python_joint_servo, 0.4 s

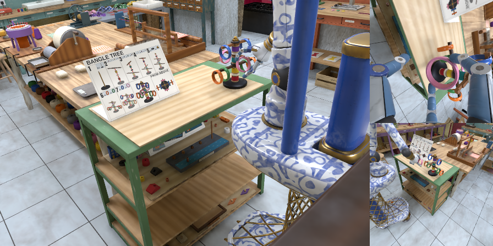R joints 19 12 -37 137 77 50 -74, 404 -195 1030, 66 20 -72, 60 -72 35, 86, tips 0 -58 147, 46 22 146, -38 23 146. Torso joints 577. Base. Camera -467 881 1560, 67 -53 -51, -65 -75 -7
arm.servo_j([0.340, 0.216, -0.646, 2.387, 1.344, 0.873, -1.287])
arm.gripper.move(0.086)
arm.move_thumb(0.000, -0.058, 0.147)
arm.move_index(0.046, 0.022, 0.146)
arm.move_middle(-0.038, 0.023, 0.146)
torso.move(0.577)
base.move(0.000, 0.000, 0.000)

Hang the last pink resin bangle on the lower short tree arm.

arm.servo_j([0.500, 0.338, -0.672, 2.296, 1.363, 1.023, -1.700])
arm.gripper.move(0.072)
arm.move_index(0.036, 0.021, 0.146)
arm.move_middle(-0.026, 0.021, 0.144)
